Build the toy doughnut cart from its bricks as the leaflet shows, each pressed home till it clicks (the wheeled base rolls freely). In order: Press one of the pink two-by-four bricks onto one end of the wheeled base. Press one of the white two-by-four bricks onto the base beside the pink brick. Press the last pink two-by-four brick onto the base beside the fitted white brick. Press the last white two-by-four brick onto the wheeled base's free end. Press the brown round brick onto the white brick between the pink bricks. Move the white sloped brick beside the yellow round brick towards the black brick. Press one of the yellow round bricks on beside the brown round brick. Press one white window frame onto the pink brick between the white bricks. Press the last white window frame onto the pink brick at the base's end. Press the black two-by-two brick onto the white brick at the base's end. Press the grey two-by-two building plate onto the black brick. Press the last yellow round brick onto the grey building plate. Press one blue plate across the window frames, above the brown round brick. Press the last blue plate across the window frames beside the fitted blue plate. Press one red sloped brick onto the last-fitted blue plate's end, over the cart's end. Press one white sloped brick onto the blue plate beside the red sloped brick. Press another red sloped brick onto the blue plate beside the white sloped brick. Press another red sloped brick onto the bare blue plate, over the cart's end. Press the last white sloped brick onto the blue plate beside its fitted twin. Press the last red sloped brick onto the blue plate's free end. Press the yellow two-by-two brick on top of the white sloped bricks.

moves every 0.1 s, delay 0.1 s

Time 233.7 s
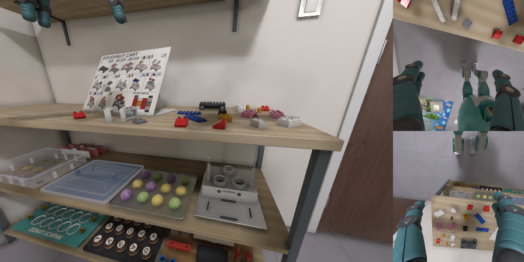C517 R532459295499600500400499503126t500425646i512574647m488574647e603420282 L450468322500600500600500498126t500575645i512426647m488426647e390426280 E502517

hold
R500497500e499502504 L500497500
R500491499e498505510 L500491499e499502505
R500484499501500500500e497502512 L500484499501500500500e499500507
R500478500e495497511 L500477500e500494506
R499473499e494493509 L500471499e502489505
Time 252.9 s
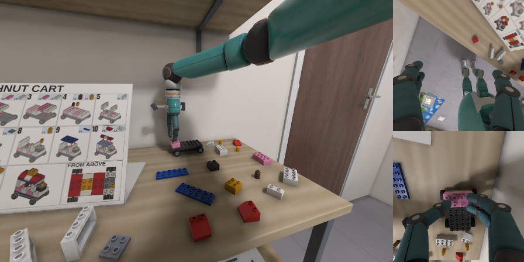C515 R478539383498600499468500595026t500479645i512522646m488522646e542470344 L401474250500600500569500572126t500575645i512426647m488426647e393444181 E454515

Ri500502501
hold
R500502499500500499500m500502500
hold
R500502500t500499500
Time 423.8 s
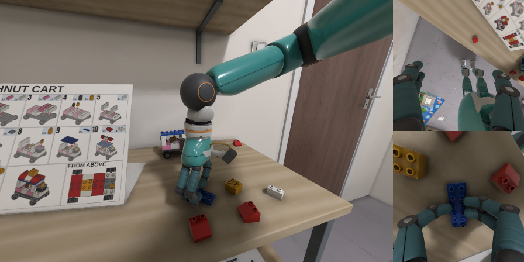C515 R502557321500600500453500412019t500480629i512516631m488517631e568472343 L401474250500600500569500572126t500575645i512426647m488426647e393444181 E454515

R499476503
R494470517500496500500
R488470531500492500500
R483474543500488500500
R481478549500484499500e489492502
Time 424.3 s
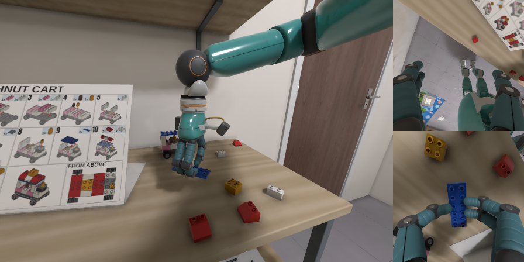C515 R499544331500600500460500408019t500480629i512516631m488517631e570466342 L401474250500600500569500572126t500575645i512426647m488426647e393444181 E454515

R480481551500480499500e485494503
R480481551500478500500
R480480551500478500500
R480481551501477500500
R480482552501478500500
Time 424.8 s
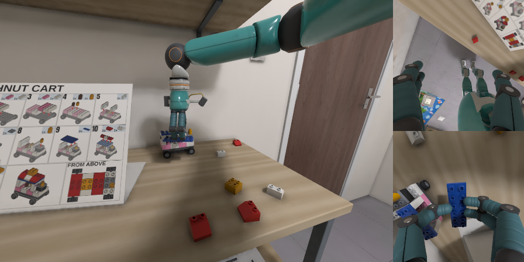C515 R488532358500600499497499400019t500480629i512516631m488517631e561463344 L401474250500600500569500572126t500575645i512426647m488426647e393444181 E454515

R480482552501479501500
R480488550501482501500
R482495547501485500500
R487507534501489500500
R493514519501493500500
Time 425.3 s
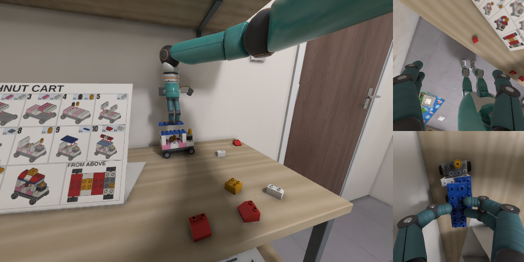C515 R477526384500600499531499405019t500480629i512516631m488517631e542466344 L401474250500600500569500572126t500575645i512426647m488426647e393444181 E454515

R498512509
hold
hold
R500500500501500500500
hold
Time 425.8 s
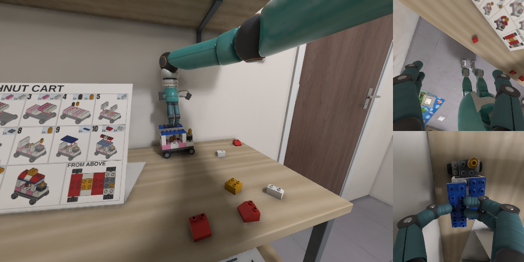C515 R476530388500600499535500406019t500480629i512516631m488517631e536469343 L401474250500600500569500572126t500575645i512426647m488426647e393444181 E454515

R500501500
R502504498e504497500
R504506497
R504505498501500501500
R502505498
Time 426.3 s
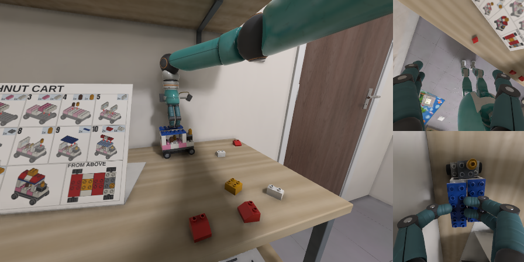C515 R477532387500600500535500406019t500480629i512516631m488517631e537468343 L401474250500600500569500572126t500575645i512426647m488426647e393444181 E454515

R500503499
R500502499
hold
hold
R500499500
R500498500
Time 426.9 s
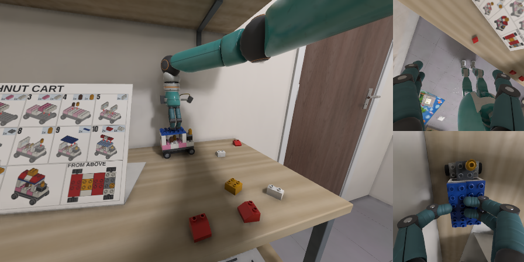C515 R478533386499600501535501406019t500480629i512516631m488517631e539469344 L401474250500600500569500572126t500575645i512426647m488426647e393444181 E454515

R500498500499499500500
hold
R500501500
R500502500
R500502500
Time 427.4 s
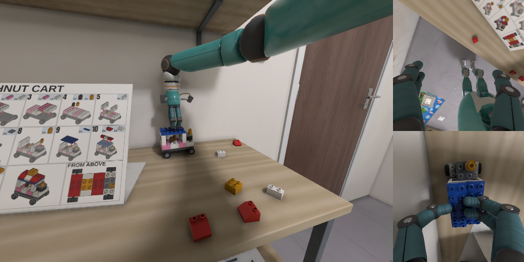C515 R478532386499600500536500407019t500480629i512516631m488517631e539469344 L401474250500600500569500572126t500575645i512426647m488426647e393444181 E454515

hold
hold
Rt500505498i500496499m500496498
Rt500502499i500499499m500499499
Rt500499500i500501500m500501500
Rt500498500i500502500m500502500
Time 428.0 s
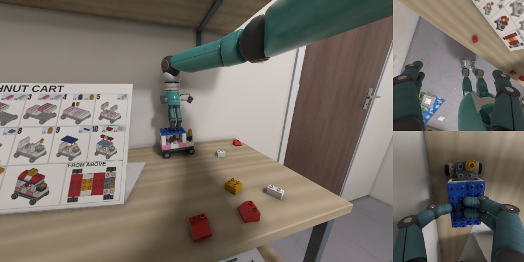C515 R478533386499600500536500407019t500480629i512517631m488517630e539469344 L401474250500600500569500572126t500575645i512426647m488426647e393444181 E454515

Rt500496500i500504500m500504500
Ri500505500m500505500
hold
hold
hold
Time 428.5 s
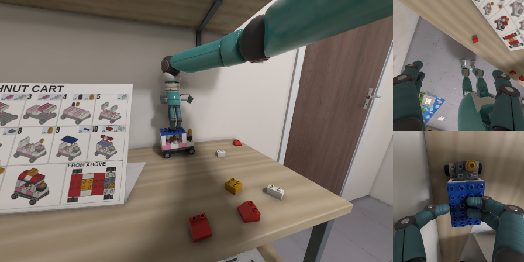C515 R478533386499600500536500407029t500476629i512522631m488522631e539469344 L401474250500600500569500572126t500575645i512426647m488426647e393444181 E454515

Ri500501500
hold
R500498500
R500495500t500505500i500496500m500496500
R499496500i500495500m500495500
R497499500500500499500t500505500i500495500m500495500
R496500500t500503500i500495500m500495500
